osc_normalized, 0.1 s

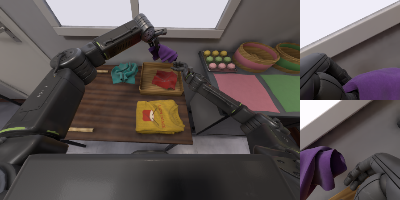R 640 -149 912, 52 82 -25, 85 -53 0, 24, tips 13 21 104, 18 58 105, 3 58 105, -10 58 102, -23 60 92. L 693 -48 997, 8 -34 -94, -99 3 -10, 0, tips 15 -31 104, 19 -44 106, 4 -42 106, -11 -39 102, -23 -40 92. Base. Head 0 58. Camera 124 -1 1336, 53 0 -85, 0 -100 0

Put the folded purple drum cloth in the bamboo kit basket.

[0.007, 0.016, 0.000, 0.000, 0.000, 0.000, 0.41, 0.000, 0.000, 0.000, 0.000, 0.000, 0.000, 0.000, 0.000, 0.000, 0.000, 0.000, 0.000, 0.000, 0.000, 0.000, 0.000, 0.000, 0.000, 0.000, 0.000, 0.000, 1.00, 0.000, 0.000, 0.000, 0.000, 0.000, 0.000, 0.000, 0.000, 0.000, 0.000, 0.000, 0.000, 0.000, 0.000, 0.000, 0.000, 0.000, 0.000, 0.000, 0.000]
